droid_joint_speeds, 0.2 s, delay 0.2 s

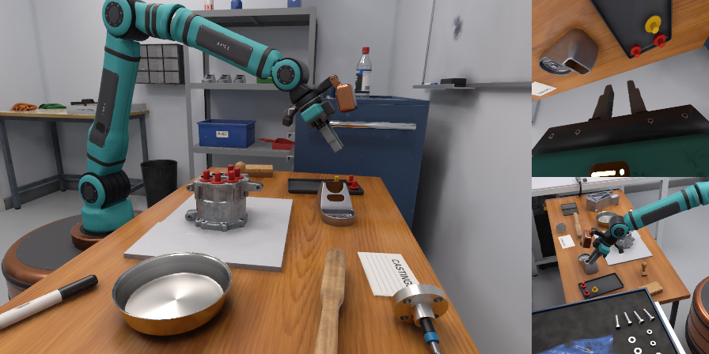R joints 12 13 99 1 31 -2, 886 -175 140, 59 -11 -80, 19 98 0, 25. Camera 835 -1044 287, -15 95 -27, 99 16 1

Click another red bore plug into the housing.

[-0.05, 0.09, 0.01, 0.01, -0.12, -0.02, 0.77]
